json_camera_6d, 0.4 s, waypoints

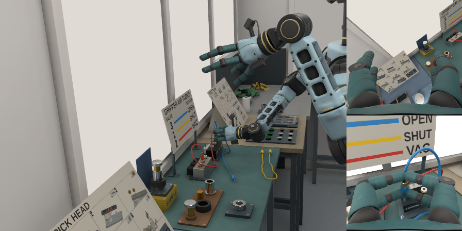R 191 88 1868, -80 6 59, 57 -19 80, 0, tips 19 -5 109, 19 7 110, -19 10 108, -19 -10 108. L 131 -123 1048, -69 37 62, 71 18 68, 112, tips 19 66 131, 19 -66 131, -19 -66 131, -19 66 131. Base. Camera 737, -7 -96 -27
{"right": {"position": [0.191, 0.088, 1.868], "rotation": [-0.161, -0.980, -0.121, 0.572, -0.192, 0.797], "gripper": 0.000, "thumb": [0.019, -0.005, 0.109], "index": [0.019, 0.007, 0.110], "middle": [-0.019, 0.010, 0.108], "ring": [-0.019, -0.010, 0.108]}, "left": {"position": [0.131, -0.123, 1.048], "rotation": [-0.139, -0.911, 0.387, 0.709, 0.181, 0.682], "gripper": 0.112, "thumb": [0.019, 0.066, 0.131], "index": [0.019, -0.066, 0.131], "middle": [-0.019, -0.066, 0.131], "ring": [-0.019, 0.066, 0.131]}, "base": [0.000, 0.000, 0.000]}

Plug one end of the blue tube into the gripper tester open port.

{"right": {"position": [0.180, 0.088, 1.889], "rotation": [-0.106, -0.963, -0.247, 0.481, -0.267, 0.835], "gripper": 0.000, "thumb": [0.019, 0.003, 0.102], "index": [0.019, -0.007, 0.099], "middle": [-0.019, 0.000, 0.100], "ring": [-0.019, 0.001, 0.100]}, "left": {"position": [0.131, -0.123, 1.049], "rotation": [-0.139, -0.911, 0.388, 0.708, 0.182, 0.682], "gripper": 0.112, "thumb": [0.019, 0.066, 0.131], "index": [0.019, -0.066, 0.131], "middle": [-0.019, -0.066, 0.131], "ring": [-0.019, 0.066, 0.131]}, "base": [0.000, 0.000, 0.000]}
